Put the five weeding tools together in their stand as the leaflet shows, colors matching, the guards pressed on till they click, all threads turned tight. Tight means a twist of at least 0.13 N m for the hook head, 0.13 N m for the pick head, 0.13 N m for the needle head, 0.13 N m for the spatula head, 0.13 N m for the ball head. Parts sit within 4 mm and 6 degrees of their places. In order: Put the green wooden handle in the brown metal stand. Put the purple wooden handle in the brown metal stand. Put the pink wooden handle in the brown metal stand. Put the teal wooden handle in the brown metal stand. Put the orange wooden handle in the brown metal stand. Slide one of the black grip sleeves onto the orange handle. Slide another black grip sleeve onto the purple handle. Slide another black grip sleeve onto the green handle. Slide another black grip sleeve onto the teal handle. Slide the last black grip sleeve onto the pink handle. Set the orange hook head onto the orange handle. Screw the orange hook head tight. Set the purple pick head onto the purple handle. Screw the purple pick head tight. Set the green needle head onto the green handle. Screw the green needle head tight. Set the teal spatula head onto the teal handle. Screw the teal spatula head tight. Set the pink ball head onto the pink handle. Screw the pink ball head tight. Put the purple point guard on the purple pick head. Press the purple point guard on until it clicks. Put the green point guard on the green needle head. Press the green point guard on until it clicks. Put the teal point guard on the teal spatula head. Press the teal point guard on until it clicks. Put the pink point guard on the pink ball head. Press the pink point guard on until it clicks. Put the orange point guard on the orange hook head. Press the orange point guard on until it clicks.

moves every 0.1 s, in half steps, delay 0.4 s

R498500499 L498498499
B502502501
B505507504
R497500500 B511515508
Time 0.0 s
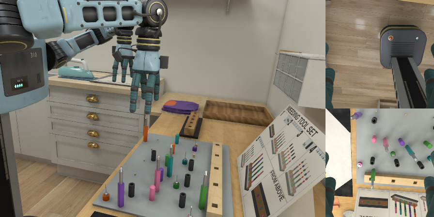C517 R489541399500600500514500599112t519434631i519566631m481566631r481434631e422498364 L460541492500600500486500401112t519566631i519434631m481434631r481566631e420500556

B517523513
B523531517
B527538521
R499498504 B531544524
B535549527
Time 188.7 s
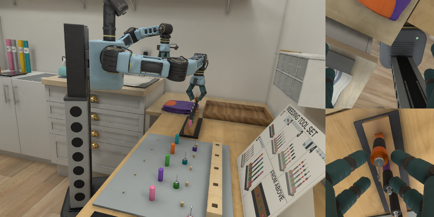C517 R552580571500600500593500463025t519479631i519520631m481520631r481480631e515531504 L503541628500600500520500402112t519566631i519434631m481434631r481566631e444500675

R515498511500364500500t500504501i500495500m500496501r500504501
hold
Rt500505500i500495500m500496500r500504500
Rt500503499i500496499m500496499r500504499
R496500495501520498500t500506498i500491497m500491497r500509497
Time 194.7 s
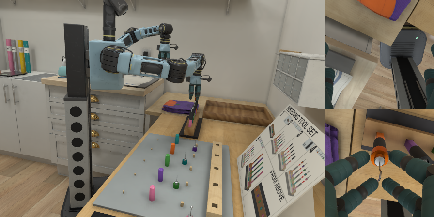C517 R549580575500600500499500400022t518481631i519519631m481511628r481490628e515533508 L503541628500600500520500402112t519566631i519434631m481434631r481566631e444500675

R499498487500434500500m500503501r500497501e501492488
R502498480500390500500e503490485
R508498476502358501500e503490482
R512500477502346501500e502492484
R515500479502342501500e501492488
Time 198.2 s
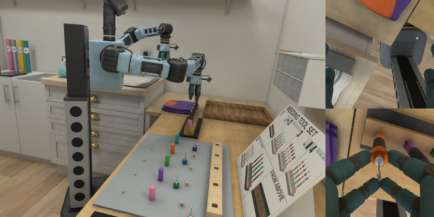C517 R549580575500600500502500400014t519484631i519515631m481507628r481493628e515533507 L503541628500600500520500402112t519566631i519434631m481434631r481566631e444500675

R506500482500386500500t500499500i500502500m500507502r500493502e501494486
R508498481500382500500m500507502r500493502e503490492
R509498484500398500500t500505500i500494500m500500502r500499502e501488491
Ri500494500m500498501e501494496
R502498494500470500500
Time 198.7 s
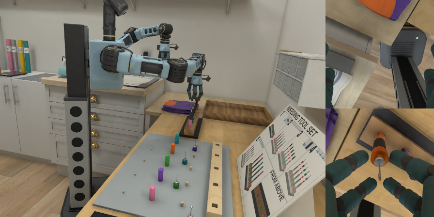C517 R550580574500600500540500408024t519480631i519519631m481513629r481488629e515533506 L503541628500600500520500402112t519566631i519434631m481434631r481566631e444500675

Ri500496499m500497499r500503499
R496498499500516500500t500504498i500492496m500493497r500508497
R492500504500548500500t500508497i500487494m500489495r500512495
R490500507500580500500i500488495r500509496
R487498511500598500500t500508497i500488495m500493497r500507497
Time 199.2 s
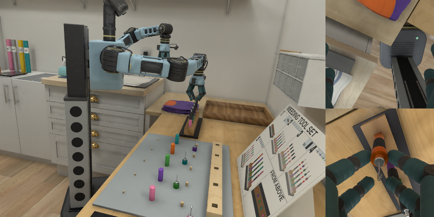C517 R551580572500600500580500440016t519483631i519516632m481514631r481485631e515532504 L503541628500600500520500402112t519566631i519434631m481434631r481566631e444500675

R489498512500608500500
R492498514500610500500t500508497e497504515
R493500513501596498500e499498514
R496498509501564498500e499498509
R498498503501534498500t500504499i500493498m500497499r500502499
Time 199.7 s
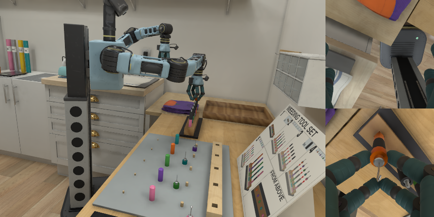C517 R550580573500600499550500414014t519484630i519514630m481507628r481494628e515532505 L503541628500600500520500402112t519566631i519434631m481434631r481566631e444500675

R497498500500518500500t500501500i500499500m500499500r500501500
R498498496500490500500t500498500i500502500m500502500r500498500
R500500490500442500500t500496500i500504500m500504500r500496500
R503500482500396500500
R506500477500364500500m500505501r500494501
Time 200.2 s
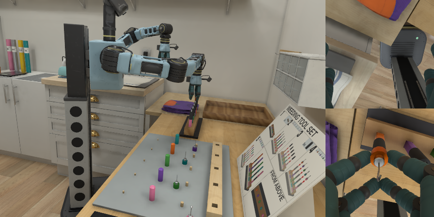C517 R549580575500600500502500400014t518484631i519515631m481507628r481494628e515533507 L503541628500600500520500402112t519566631i519434631m481434631r481566631e444500675

R510498475500352500500i500502500m500507502r500492502e504490488
R515498479500346500500m500508502r500492502e501490488
R517498483500346500500m500507502r500493502e502486497
R520498490500346500500i500501500e501490506
R522498494500346500500m500503501e500488510
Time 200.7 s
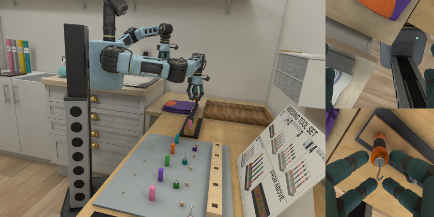C517 R550580573500600500551500414022t518480631i519519631m481512628r481488629e515533506 L503541628500600500520500402112t519566631i519434631m481434631r481566631e444500675

R523498499500346500500
R520500502500344500500t500499500
R519500508500344500500r500499500
R516500509500366500500
R510498507500410500500
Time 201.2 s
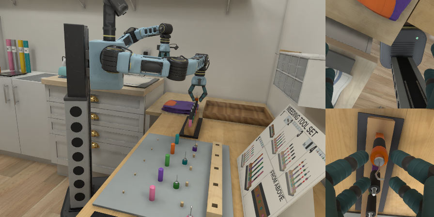C517 R554580571500600500600500500024t518480631i519520631m481520631r481480631e515531504 L503541628500600500520500402112t519566631i519434631m481434631r481566631e444500675

R503498502
hold
hold
hold
hold
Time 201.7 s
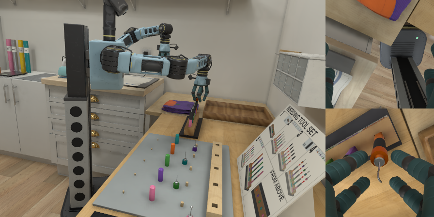C517 R558580572500600500564500577025t518479631i519520631m481520631r481480631e515530509 L503541628500600500520500402112t519566631i519434631m481434631r481566631e444500675

R497498498500502500500t500504500i500495500m500496500r500504500
R497498498500504500500
Rt500504500i500495500m500495500r500504500
Rt500504500i500495500m500495500r500504500
Rt500504500i500498500m500496500r500504500
R498500496500506500500t501500500m500499500r500502500
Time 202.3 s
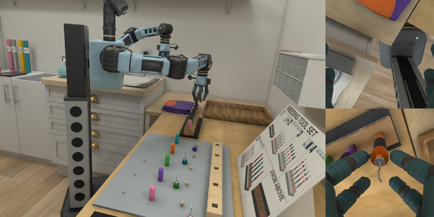C517 R558580573500600500561500579021t518481631i519518631m481519631r481481631e515530509 L503541628500600500520500402112t519566631i519434631m481434631r481566631e444500675

R495500494500538500500t500508497i500484494m500488495r500512495
R490500490500574500500t500517492i500472485m500476487r500524487e501500488
R485500487501604498500t500521490i500468482m500473484r500527484e502502480
R482498487501612498500t500519491i500471484m500481489r500519489e502500477
R484498491500586500500t500518491i500472484m500483489r500517490
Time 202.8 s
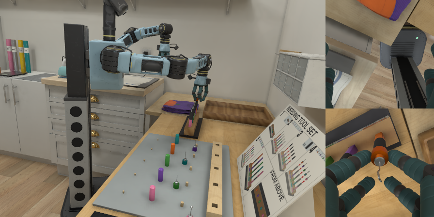C517 R557580572500600500563500577016t519484631i519516632m481513631r481486631e515530509 L503541628500600500520500402112t519566631i519434631m481434631r481566631e444500675

Rt500517492i500473485m500483490
R495498496r500516491
hold
hold
hold
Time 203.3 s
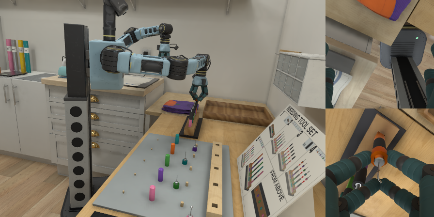C517 R555580571500600500596500527012t518485630i519514631m481505627r481494627e515530505 L503541628500600500520500402112t519566631i519434631m481434631r481566631e444500675

R490498497500550500500
R482498497501598498500
R476498500501638498500
R475498504501650498500e499508494
R478498506502640501500e500504503
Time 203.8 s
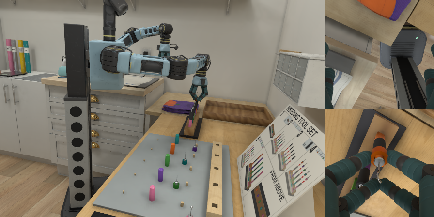C517 R555580571500600500598500522012t518485630i519514631m481505627r481494627e515530505 L503541628500600500520500402112t519566631i519434631m481434631r481566631e444500675

R481498509502622501500
R487498508502594501500
R491498506500568500500
R493498503500542500500
hold
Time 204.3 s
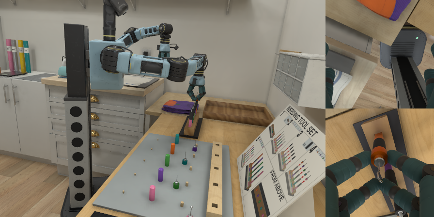C517 R551580572500600500580500440012t518485630i519514631m481505627r481494627e515532504 L503541628500600500520500402112t519566631i519434631m481434631r481566631e444500675

hold
hold
hold
Ri500472484r500517490
hold
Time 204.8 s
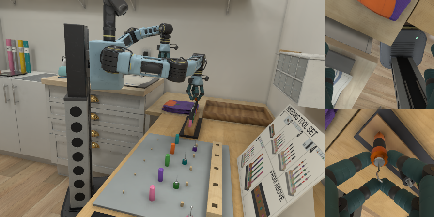C517 R550580573500600500552500415013t517485630i519514631m481505627r481494627e515532505 L503541628500600500520500402112t519566631i519434631m481434631r481566631e444500675

hold
Rt501509497i500485494m500491496r500509496
R497496498t500499500i500500501m500499500r500499500
Rt500498500i500502500m500502500r500498500
Rt500496500i500504500m500504500r500496500
Rt500493500i500507499m500511501r500491501
Rt501493500i500507499m500512502r500489502
Rt501497500i500504499m500511502r500490502
Rt501500501m500508502r500492502
hold
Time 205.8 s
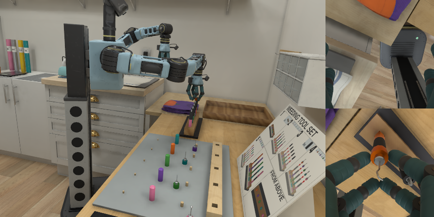C517 R550580573500600500551500414019t517482630i519517632m481507628r481492628e515532505 L503541628500600500520500402112t519566631i519434631m481434631r481566631e444500675

Rm500503501r500497501
R498494499
R498466499
R497430493
R496398475500502500500m500501500
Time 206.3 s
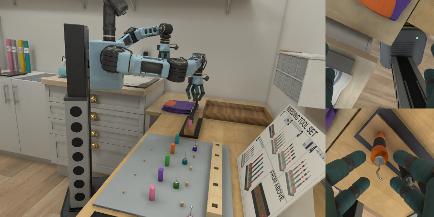C517 R550580573500600500551500414030t518477631i519523631m481522631r481478630e515532505 L503541628500600500520500402112t519566631i519434631m481434631r481566631e444500675

R491386447500504500500
R486412403500506500500e500454414
R479450364500508500500e492468374
R475484339499508502500e480486350
R472504327499508502500e464506341
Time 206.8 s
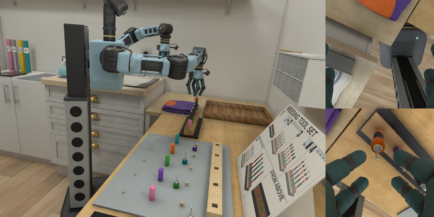C517 R550570572500600500551500414029t518477631i519523631m481523631r481478631e515529504 L503541628500600500520500402112t519566631i519434631m481434631r481566631e444500675

R472514324498510503500e451516346
R472522324498510503500e436516353
R472530327498510503500e421516359
R474538328499510502500
R475552334499508502500
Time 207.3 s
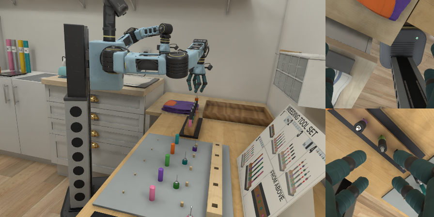C517 R546562545501600501547500412029t518477631i519523631m481523631r481478631e513524481 L503541628500600500520500402112t519566631i519434631m481434631r481566631e444500675

R474568338499508502500
R474582345499508502500
R474590351499508502500
R475596356499508502500
R478596363499508502500
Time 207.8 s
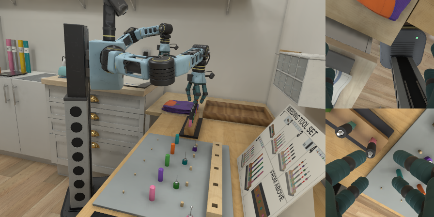C517 R542569513501600501541500409029t518477631i519523631m481523631r481478631e499527454 L503541628500600500520500402112t519566631i519434631m481434631r481566631e444500675

R479588379
R483572401498506499500
R488550432
R490530459
R495514479
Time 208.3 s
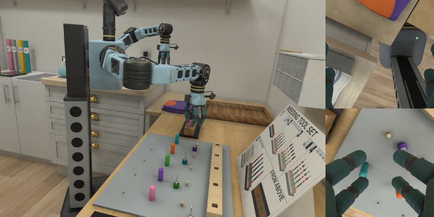C517 R538587484500600501536501407029t518477631i519523631m481523631r481478631e478529438 L503541628500600500520500402112t519566631i519434631m481434631r481566631e444500675

hold
hold
hold
hold
hold
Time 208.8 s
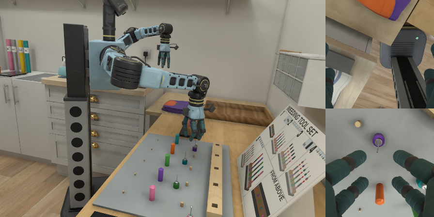C517 R536595473500600500534500406029t518477631i519523631m481523631r481478631e470528434 L503541628500600500520500402112t519566631i519434631m481434631r481566631e444500675

hold
R498498506
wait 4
R499518502
R499538504
R498554503
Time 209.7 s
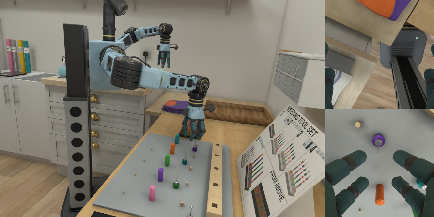C517 R536595473500600500534500406029t518477631i519523631m481523631r481478631e470528434 L503541628500600500520500402112t519566631i519434631m481434631r481566631e444500675

R498560503
R499556502500500500500
R497550500t500506499i500495500m500495500r500504500
R497536500i500491500
R497524500t500505500i500496500m500495500r500504500
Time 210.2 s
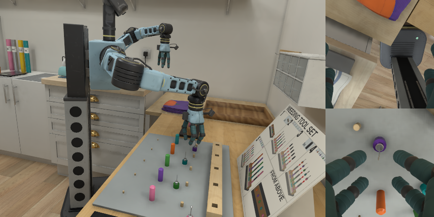C517 R536601473500600500534500406029t518477631i519523631m481523631r481478631e471529435 L503541628500600500520500402112t519566631i519434631m481434631r481566631e444500675

Rt500504500i500496500m500495500r500504500
Ri500497500m500495500r500504500
Rt500501500i500499500m500499500r500501500
Rt500503498i500495498m500496498r500504498
R498496499t500506497i500490496m500491496r500509496
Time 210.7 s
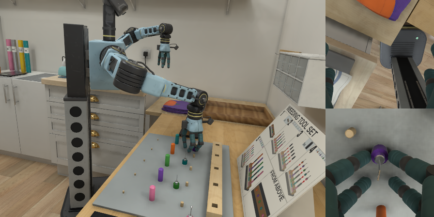C517 R536609473500600500534500406018t518483631i519517631m481518631r481482631e473531436 L503541628500600500520500402112t519566631i519434631m481434631r481566631e444500675

R498490499t500508497i500488495m500489495r500510496
R498478499t500507498m500492497
R499466502t500507498i500488496r500504499
R499458502
R499458502
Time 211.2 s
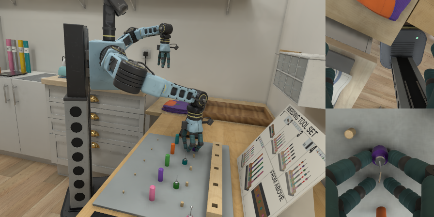C517 R536610473500600500534500406014t518485630i519516630m481510629r481489628e473531436 L503541628500600500520500402112t519566631i519434631m481434631r481566631e444500675

R497468500
hold
hold
hold
hold
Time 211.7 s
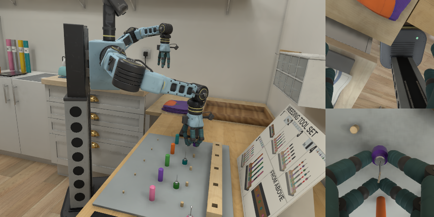C517 R536603473500600500534500406014t518485630i519515630m481506627r481493628e472530435 L503541628500600500520500402112t519566631i519434631m481434631r481566631e444500675

R502478524500496500500
R505454551500492500500
R509424583500488500500
R513406605500484500500
R514394621500480500500e577502541
R514392628500480500500e589498554
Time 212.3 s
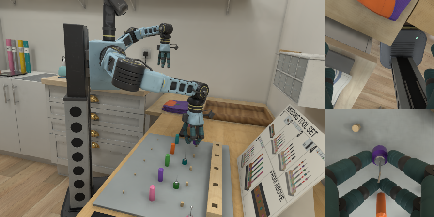C517 R536601474500600500534500406014t518485630i519515630m481506627r481493628e472530435 L503541628500600500520500402112t519566631i519434631m481434631r481566631e444500675

R516394632500478500500e595492563
R515400637500478500500
R518422646500476500500
R518446656500476500500
R519472662500474500500
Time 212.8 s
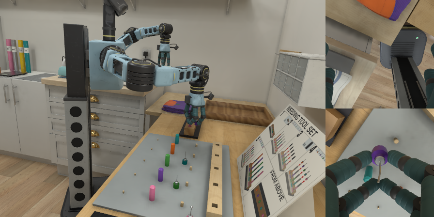C517 R539584493500600500544500410014t518485630i519515630m481506627r481493628e483530441 L503541628500600500520500402112t519566631i519434631m481434631r481566631e444500675

R519488664500474500500
R518502666500474500500
R519510662501474498500e560500639
R516514645501476498500e543494625
R513514618502480497500
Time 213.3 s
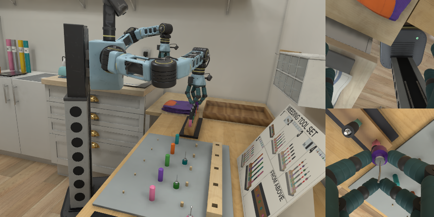C517 R543570522500600500558500418014t518485630i519515630m481506627r481493628e502529459 L503541628500600500520500402112t519566631i519434631m481434631r481566631e444500675

R508512582
R507506549502492497500
R504504522
hold
hold
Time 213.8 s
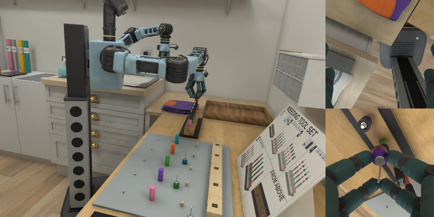C517 R546571552499600499571500429014t518485630i519515630m481506627r481493628e514529484 L503541628500600500520500402112t519566631i519434631m481434631r481566631e444500675

hold
hold
hold
hold
R498500496
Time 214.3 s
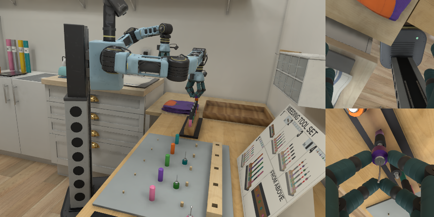C517 R547572558500600499573500432014t518485630i519515630m481506627r481493628e515529490 L503541628500600500520500402112t519566631i519434631m481434631r481566631e444500675

hold
R498500496
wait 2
R498502496
R498504496
R498514496502500501500
R498520496
R497524498
R497524498
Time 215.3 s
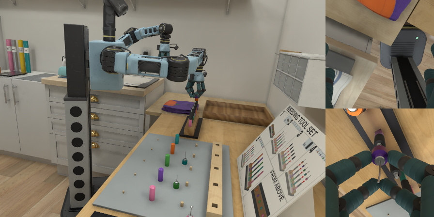C517 R547573558500600500573500432014t518485630i519515630m481506627r481493628e515529490 L503541628500600500520500402112t519566631i519434631m481434631r481566631e444500675

R497522498
R498520499
hold
hold
hold
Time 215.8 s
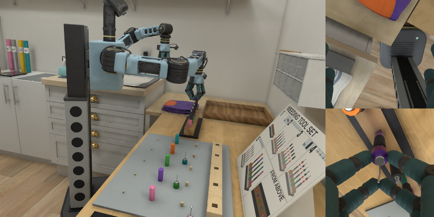C517 R547576558500600500573500432014t518485630i519515630m481506627r481493628e515531489 L503541628500600500520500402112t519566631i519434631m481434631r481566631e444500675

R495500504500542500500
R491500509500584500500
R489502515500618500500
R491502516500626500500e501506516
R493500513500596500500e503500517
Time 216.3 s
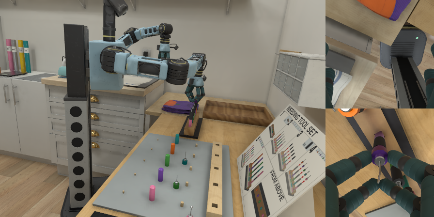C517 R547579558500600500573500432014t518485630i519515630m481506627r481493628e515532489 L503541628500600500520500402112t519566631i519434631m481434631r481566631e444500675

Rt500505498i500491496
R498500503500528500500t500502500i500497499m500499500r500501500
R497500500500514500500t500499500i500501500m500501500r500499500
Rt500497500i500503500m500503500r500497500
R498500499500504500500t500496500i500504500m500504500r500496500
